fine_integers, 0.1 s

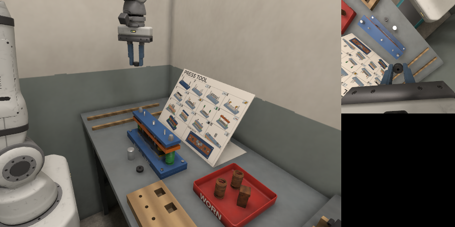R 461 149 341, 0 1 -100, -77 64 1, 25. Base. Camera 187 -529 490, 48 76 -44, 85 -52 4
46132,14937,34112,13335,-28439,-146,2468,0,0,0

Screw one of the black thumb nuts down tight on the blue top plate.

47720,14097,29092,14097,-28124,29,0,19,2,-2
